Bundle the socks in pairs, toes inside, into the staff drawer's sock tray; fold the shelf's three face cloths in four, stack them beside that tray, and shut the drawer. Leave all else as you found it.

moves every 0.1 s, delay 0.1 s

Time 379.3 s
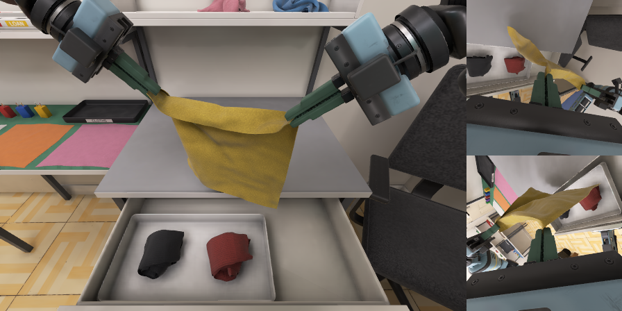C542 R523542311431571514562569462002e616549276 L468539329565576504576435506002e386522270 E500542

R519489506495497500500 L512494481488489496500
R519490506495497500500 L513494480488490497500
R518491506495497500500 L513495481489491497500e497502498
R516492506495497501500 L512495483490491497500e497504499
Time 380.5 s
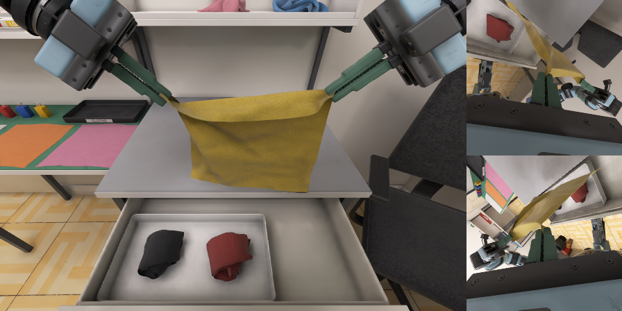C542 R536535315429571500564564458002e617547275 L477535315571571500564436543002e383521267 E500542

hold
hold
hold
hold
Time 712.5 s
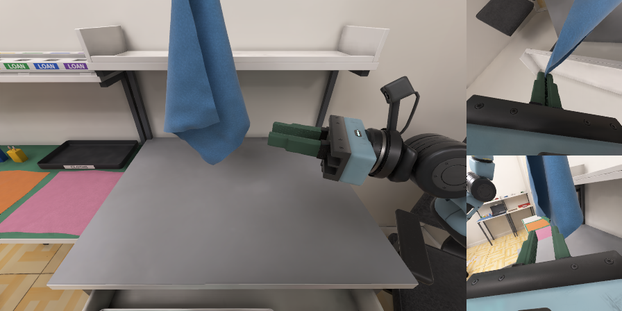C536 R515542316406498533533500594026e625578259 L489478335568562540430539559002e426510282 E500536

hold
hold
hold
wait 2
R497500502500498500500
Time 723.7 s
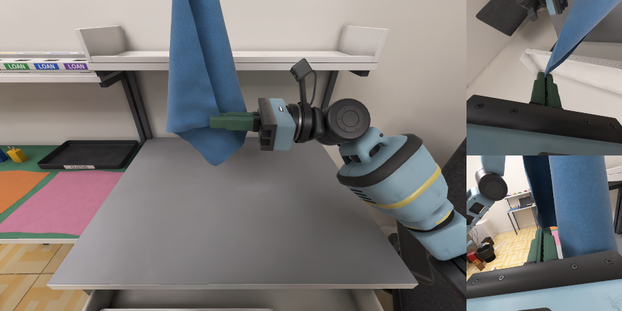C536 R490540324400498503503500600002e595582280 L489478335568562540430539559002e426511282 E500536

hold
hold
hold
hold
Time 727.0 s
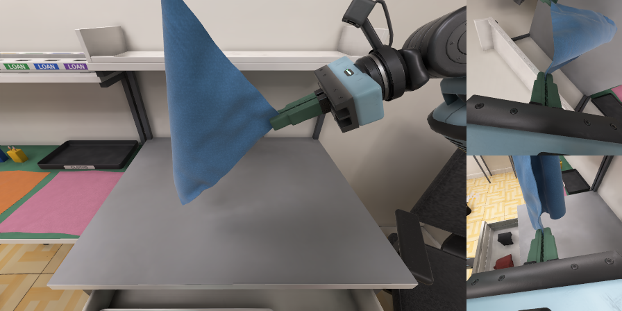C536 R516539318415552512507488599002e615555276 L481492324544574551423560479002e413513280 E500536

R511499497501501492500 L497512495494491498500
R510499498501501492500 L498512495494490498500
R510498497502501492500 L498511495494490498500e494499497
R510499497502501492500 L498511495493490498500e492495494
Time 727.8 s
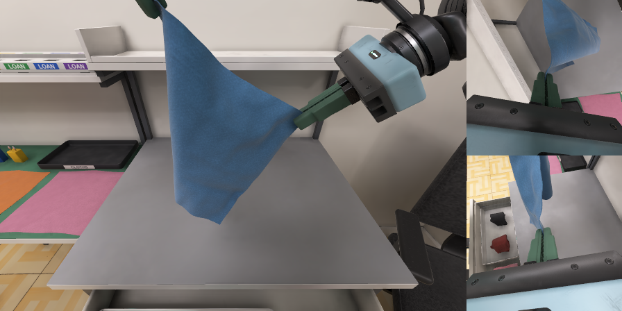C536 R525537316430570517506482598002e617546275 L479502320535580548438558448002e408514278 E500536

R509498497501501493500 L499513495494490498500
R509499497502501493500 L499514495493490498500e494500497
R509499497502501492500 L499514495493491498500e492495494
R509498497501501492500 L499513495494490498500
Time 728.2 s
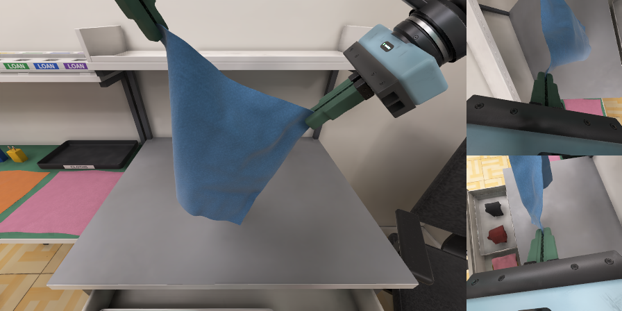C536 R529537315439576520505479598002e617542274 L478508318531584545448555434002e407515278 E500536

R508498497501501492500 L499514495494490498500
R508499498501501492500 L500515495494491498500
R508499497501501492500 L500514495494491498500
R508498497501501492500 L500515495494490498500
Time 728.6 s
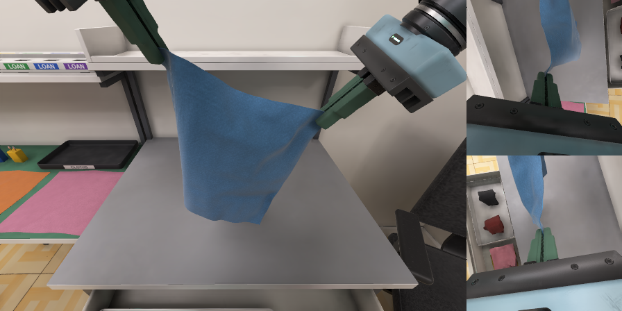C536 R533536314449583522504477597002e617538274 L478514316527587542460550423002e405515278 E500536

R508498497501501492500 L500515495494490498500
R507499497502501492500 L500515495494490498500
R507499497502501492500 L500515495494490498500
R507498497501501492500 L501516495494491498500e497503500
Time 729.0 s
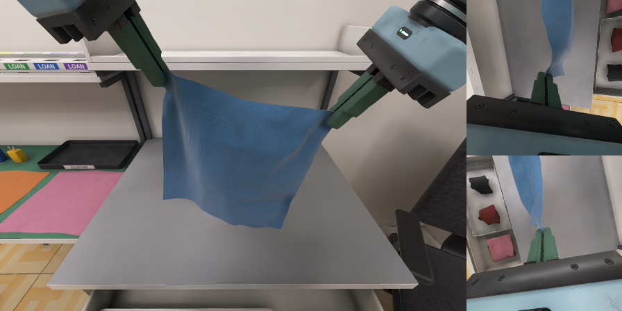C536 R536536312459588525503474597002e616534274 L478521314524589538474544414002e404517279 E500536

R507498497501501492500 L501516495493491498500e495499497
R507498497501501492500 L502516495493490498500e495497496
R506498497501501493500e499489498 L502516494494490498500e497499498
R506499498501501493500e500488497 L502515495495491498500e497504500
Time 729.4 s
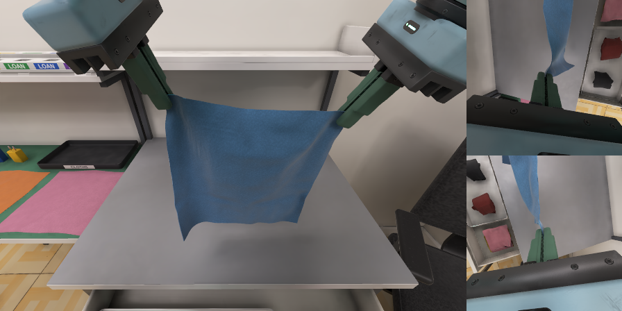C536 R539535311470592526501473596002e614531274 L479528311522592533488536407002e403518278 E500536

R505499498501501494500e500489496 L501515496495492498500e498505501
R504499498501500495500e500489496 L501512497496494499500
R503499498501500496500e501491496 L501507498497496499500
L501504498498497499500
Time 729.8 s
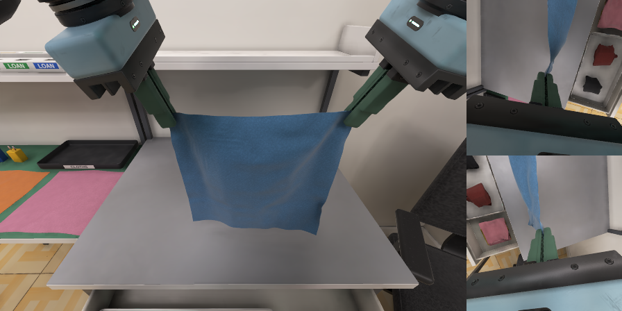C536 R541534310478593528500471596002e614526272 L480533310521593529499530405002e402519278 E500536

hold
L500500500500500500500
hold
L500500500
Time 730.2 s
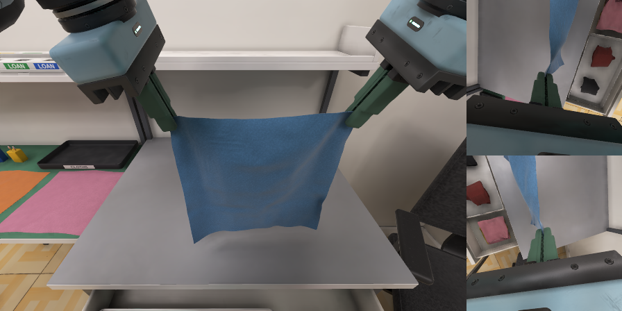C536 R541534310479594528499471596002e614524272 L480534310521594528501529404002e402519278 E500536

hold
hold
hold
hold
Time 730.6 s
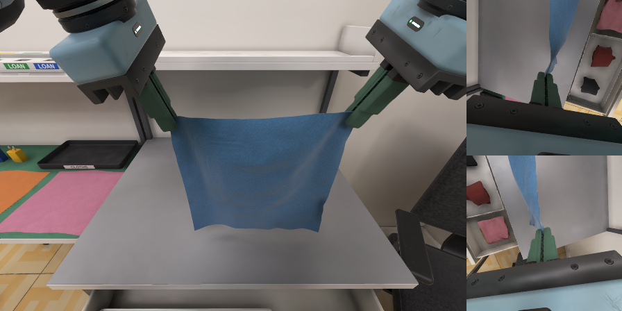C536 R541534310479594528499471596002e614525272 L480534310521594528501529404002e402519278 E500536

hold
hold
hold
hold
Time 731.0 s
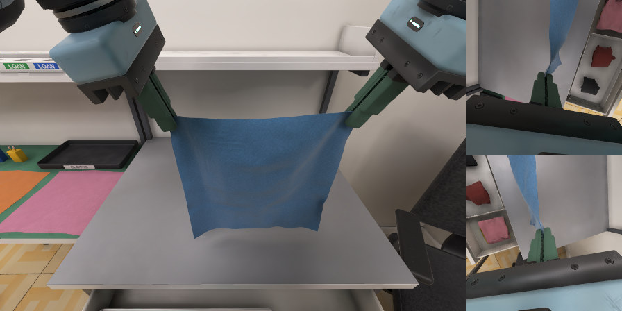C536 R541534310479594528499471596002e614525272 L480534310521594528501529404002e402519278 E500536

hold
hold
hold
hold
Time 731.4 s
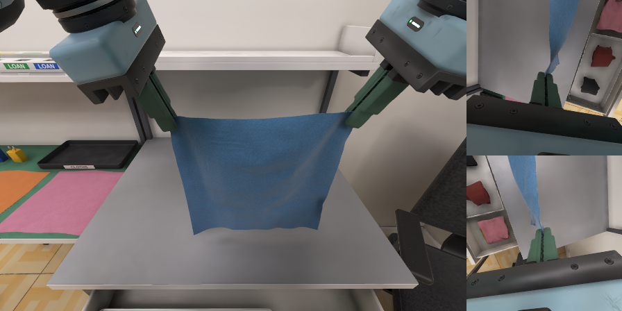C536 R541534310479594528499471596002e614525272 L480534310521594528501529404002e402519278 E500536

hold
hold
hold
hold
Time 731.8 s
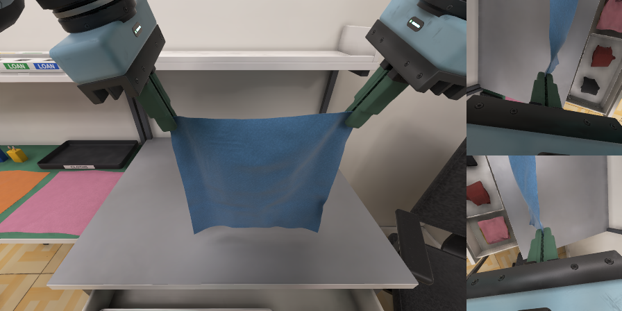C536 R541534310479594528499471596002e614525272 L480534310521594528501529404002e402519278 E500536

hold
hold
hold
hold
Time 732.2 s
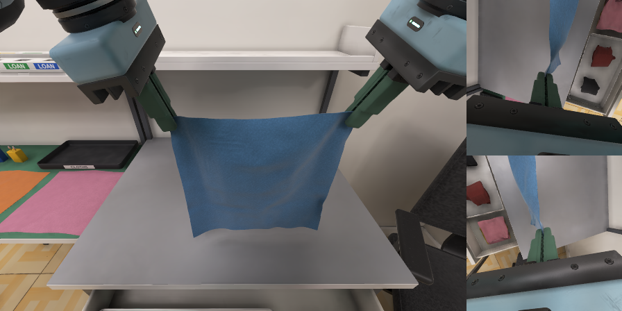C536 R541534310479594528499471596002e614525272 L480534310521594528501529404002e402519278 E500536

R500502497 L500503497
R500505494499500499500 L500506494499500500500
R500509493 L500508493498500501500
R501511493498501499500 L500511493
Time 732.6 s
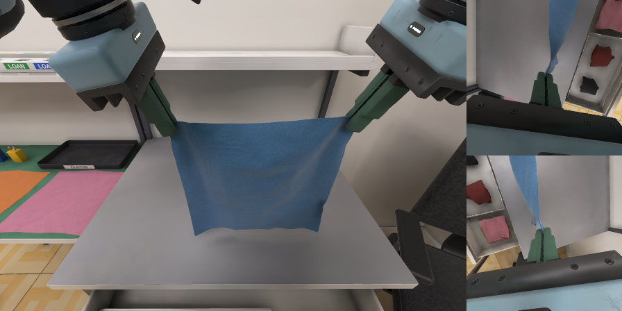C536 R541536308480594528499472596002e615525272 L480536308521594528501528404002e401520278 E500536

R501513495497500499500 L500513494498499501500
R500514498497500499500 L500514497497499501500
R500516503497500500500 L500515503497500501500
R500515507497500500500 L500515508497500500500
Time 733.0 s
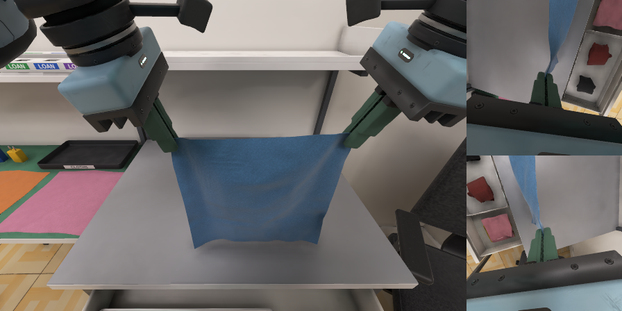C536 R542541307481595524499475597002e616527272 L480541306519595525501525403002e401522279 E500536

R500513510 L500513510497500500500
R499510512498500500500 L499510512498500500500
R500508514498500500500 L500508514498500500500
R500507515498500500500 L500507515
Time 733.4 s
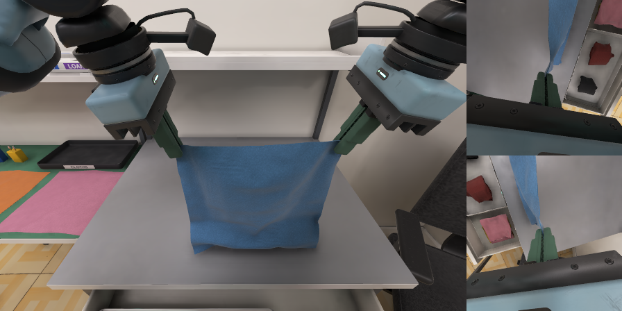C536 R541547311481596520499479598002e615531273 L480546311519596521501521402002e401526280 E500536

R500508516 L500508515498500500500
R500508515499500500500e496500503 L500508514
R500509514 L500509514
R500509513 L500510514
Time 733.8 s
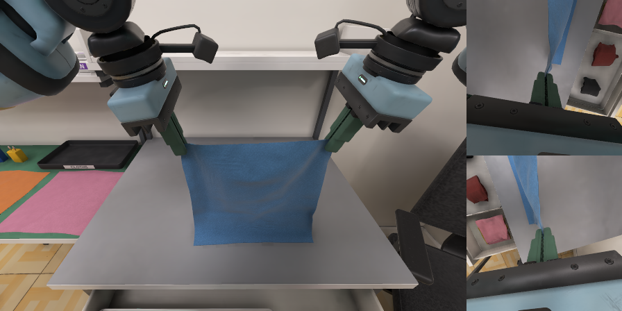C536 R541550318481596518499481598002e613532275 L480550317519596519501519402002e403528282 E500536

R500511513499500500500 L500511513499500500500
R501511514 L500510513
R500511513 L500511512
R500511511 L500511511e501503501
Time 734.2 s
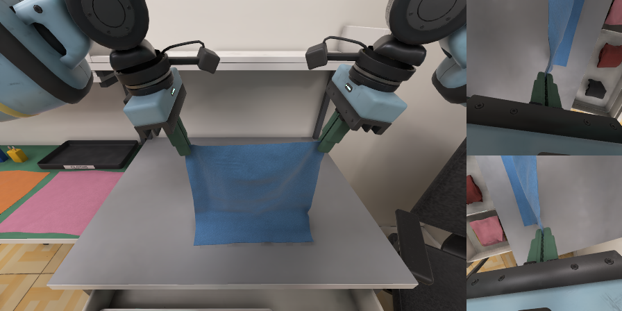C536 R542555324481597517499482598002e612534277 L480555323519597518501518402002e404531283 E500536

R500512511 L500512511
R500512511 L500512511
R500512510501500500500 L500513510
R500513510 L500513510
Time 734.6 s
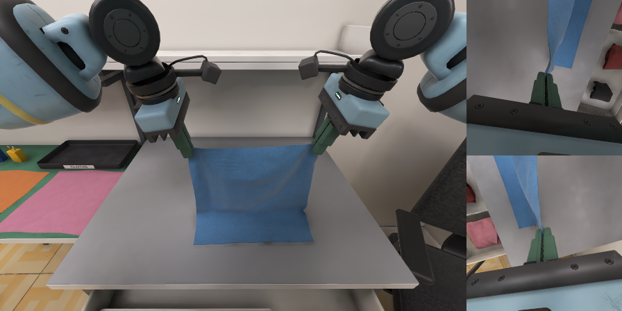C536 R541559328481597517499482598002e611536278 L479559328519597518500518402002e405533284 E500536

R500513509 L500513509
R500512508501500500500 L500512507501500500500
R500510505 L500510505
R501507503 L500508504
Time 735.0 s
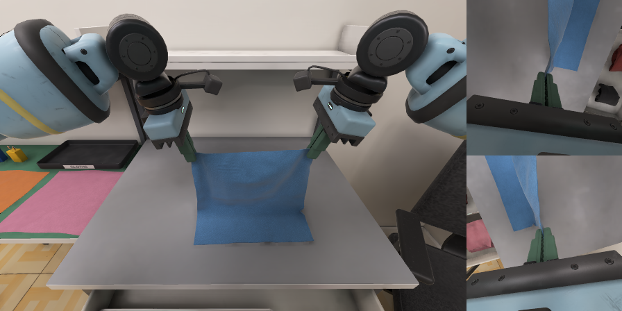C536 R541565332481596518499481598002e610539279 L480565331519596519500519402002e405536284 E500536

R501504502
hold
hold
hold
hold
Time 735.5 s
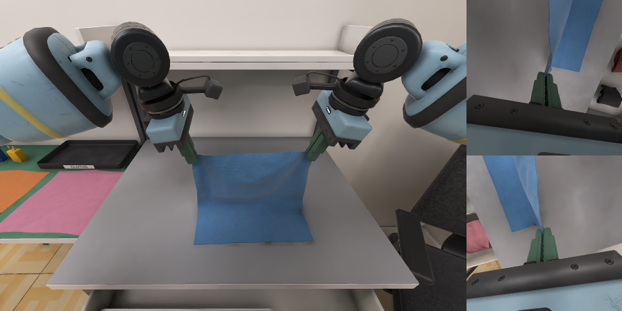C536 R542566333481596519499481598002e610540279 L480566332519596519500519402002e405537285 E500536

hold
R500503502 L500503501
R500506505 L500507503500499500500
R501511507501499500500 L501511505501499500500
R501513509e500502500 L502513506501499499500
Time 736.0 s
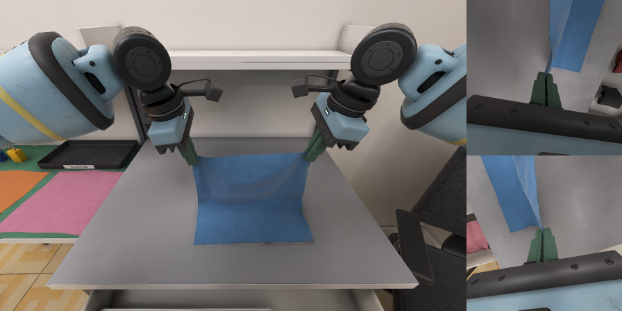C536 R542568334481596519499481598002e610541279 L480568333518596519501519402002e405538285 E500536

R501514511501499500500 L502514508501499499500
R501514512502499500500 L500515510501498500500
R501516513 L500516511
R501515514501499500500 L501515511502499500500
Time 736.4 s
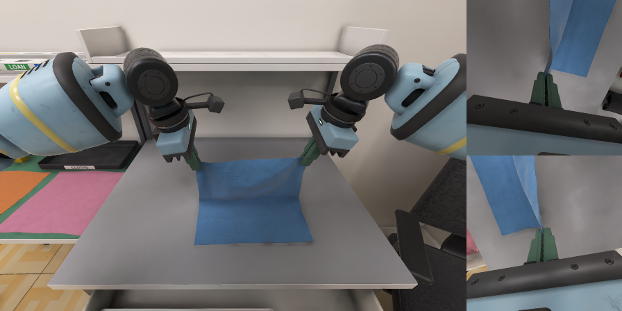C536 R542575339481596520498479598002e610544280 L480575337519596521503521402002e406541286 E500536

R500514514502499500500 L501514512
R500513514502499500500 L500513512502499500500
R500513515503499500500 L500513514502499500500
R500512516503500500500 L500512515503500500500
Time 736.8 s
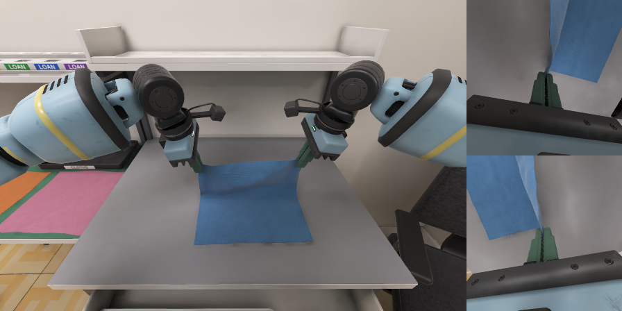C536 R542581345480595522496477597002e608547281 L480581342518595524504523403002e407545286 E500536

R500510515503500500500 L499511516503500500500
R499509514502500500500 L499509515
R500507512502500500500 L499507512502500500500e504500502
R500505509 L500505509
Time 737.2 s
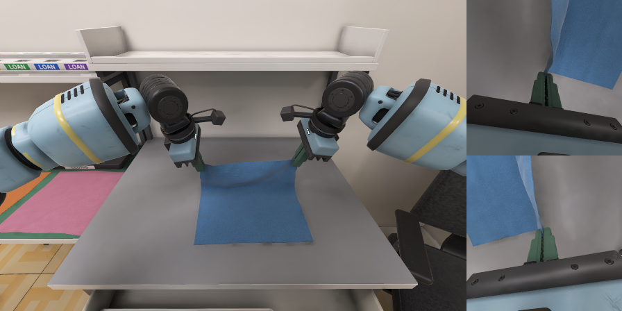C536 R542585351480595525496473596002e606549282 L480586349518595527504526404002e409547287 E500536

hold
hold
R500500500
hold
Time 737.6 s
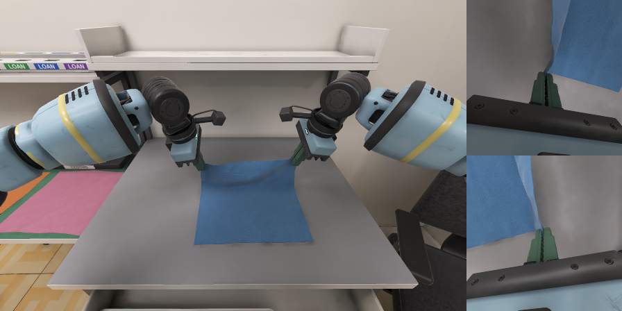C536 R542586353480594526496473596002e605550283 L480586350518594528504528404002e410547287 E500536

hold
hold
hold
R500501497501500500500 L500501497501500500500
R500502493503500500500 L500502494502500500500
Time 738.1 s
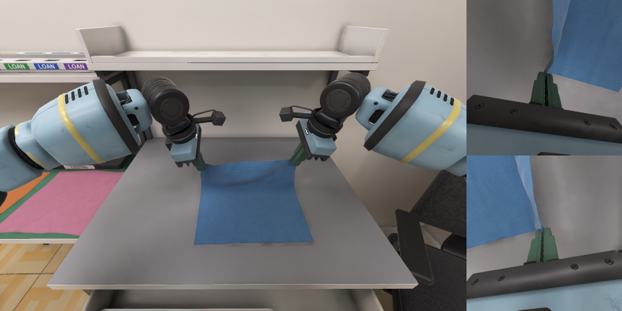C536 R542586353480594526496473596002e605550283 L480586350518594528504528404002e410547287 E500536

R501502489504500500500 L501502490504500500500
R502503486505501501500 L501503488505500500500
R501505484505501501500 L500504485505500500500
R501506484506500500500e516501489 L500505484505500501500
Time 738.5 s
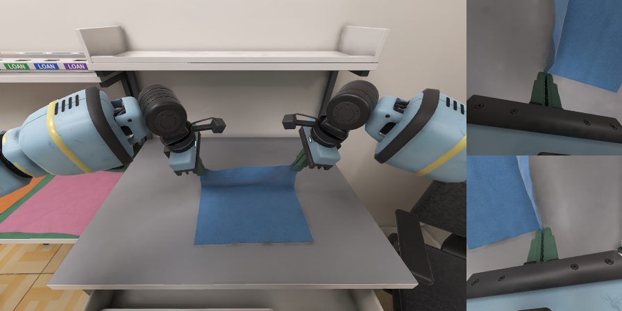C536 R542587348480592532497466594002e610551280 L480587346518592534504534406002e406548286 E500536

R501506484505500500500 L500506484505500501500
R501507483505500500500 L501508484505500500500
R501509484505500500500 L501509484505500500500
R501510484504500500500 L501509483505500500500
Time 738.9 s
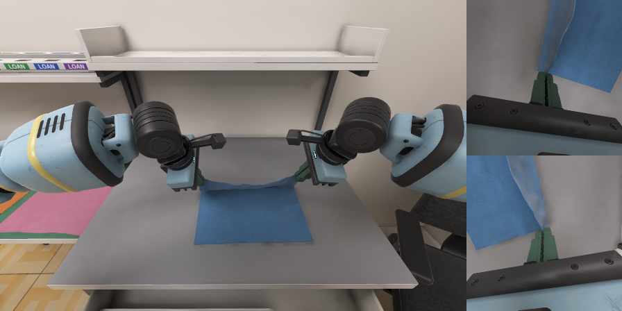C536 R543590340480589540497459591002e616553275 L480590339518590541504541409002e401549284 E500536

R501510484504500500500 L500509484504500500500
R500510484505500500500 L500510484504501500500
R500510484505500500500 L500510484505500500500e493503496
R501509484504500500500 L500510484505500500500
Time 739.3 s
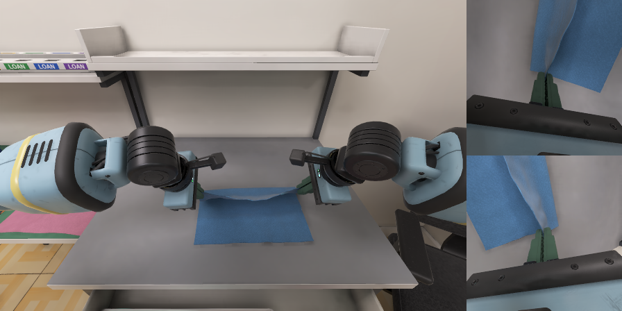C536 R543595334479586546498453588002e621555271 L480595332518587547503547412002e398552282 E500536

R501509484504500500500 L501509484504500500500
R500509485505500500500 L500510484504500500500
R500510484505499500500 L500509484505500500500
R501510484504500500500 L501509483505500501500
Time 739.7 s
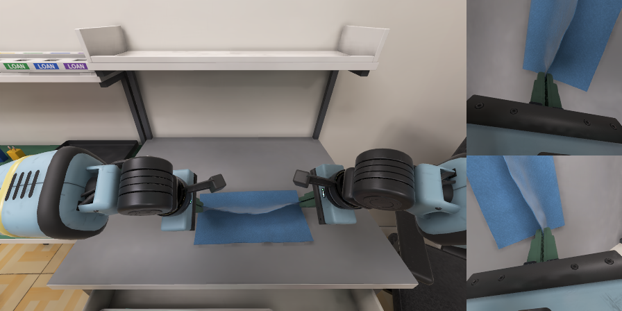C536 R543598327479583552498447585002e625558267 L481598325518583553503553415002e395554280 E500536

R501509484504500500500 L501509483504500501500
R500509484504500500500 L501508484503500500500
R500508484503500500500 L500507485503500500500
R500507486502500500500 L500507485503500500500
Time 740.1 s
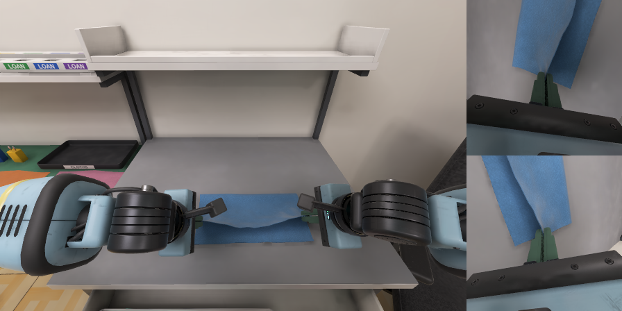C536 R543602319479580556498442581002e628561263 L481602317517580557503558418002e394557279 E500536

R501505489502500500500 L500505488
R500504491 L500504492501500500500
R500502495501500500500 L500502496
hold
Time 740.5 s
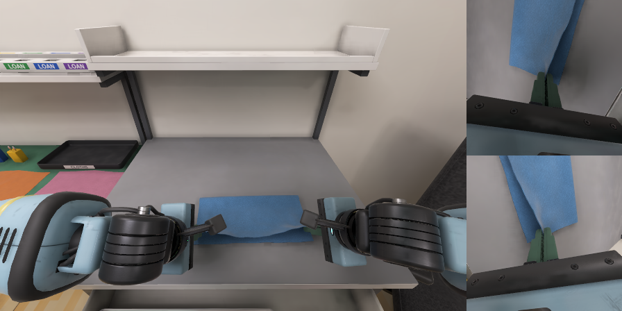C536 R543604315479578558498440580002e629563260 L481604313517579559503560420002e394560279 E500536

R500500500
hold
R500500500500500500513 L500500500500500500513
Re500496501
Le501495501
